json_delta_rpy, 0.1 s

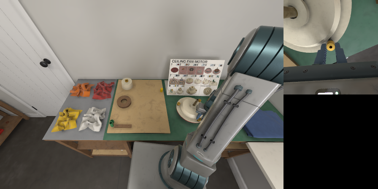R 356 -191 91, 0 0 -100, -33 -95 0, 20. Base. Camera 0 158 716, 64 7 -77, 10 -99 0

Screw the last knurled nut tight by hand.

{"arm": {"grip": 0.32}}
